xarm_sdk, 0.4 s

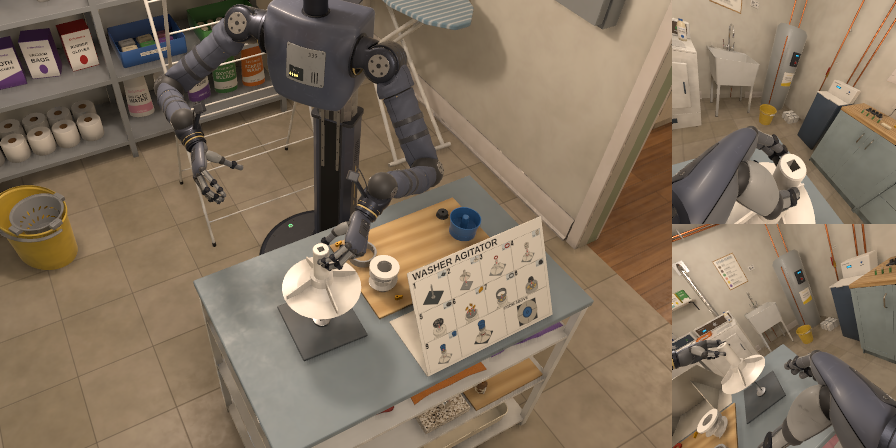R 504 -34 289, -12 88 -47, 99 13 0, 96, tips 15 -12 123, 21 106 124, 4 106 125, -13 107 122, -28 104 102. L 629 305 291, 47 -66 -59, -82 -58 0, 33, tips 15 -23 124, 23 -71 125, 6 -71 125, -10 -43 56, -22 -41 51. Base. Camera 1506 731 1455, -62 -28 -73, -43 90 2
right.set_servo_cartesian([503.9, -34.0, 289.4, -179.9, -62.0, 97.4])
right.set_gripper_position(850)
right.move_thumb(15.0, -12.1, 123.1)
right.move_index(21.1, 105.7, 124.2)
right.move_middle(4.0, 106.3, 125.3)
right.move_ring(-12.5, 106.7, 121.6)
right.move_little(-28.1, 104.4, 102.2)
left.set_servo_cartesian([628.5, 305.2, 290.8, -179.6, -53.7, -55.0])
left.set_gripper_position(293)
left.move_thumb(14.8, -22.8, 124.2)
left.move_index(23.2, -70.7, 125.4)
left.move_middle(6.2, -71.1, 124.9)
left.move_ring(-9.8, -43.0, 55.9)
left.move_little(-21.7, -41.4, 51.3)
base.move(0.0, 0.0, 0.0)

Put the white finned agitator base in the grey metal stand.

right.set_servo_cartesian([503.3, -34.3, 289.7, -180.0, -62.0, 97.5])
left.set_servo_cartesian([628.5, 304.2, 211.0, -179.7, -53.8, -54.8])
left.set_gripper_position(164)
left.move_thumb(18.1, -52.2, 114.1)
left.move_index(21.5, -55.5, 121.2)
left.move_middle(5.7, -56.8, 119.7)
left.move_ring(-9.9, -43.2, 55.7)
left.move_little(-21.0, -40.6, 52.0)
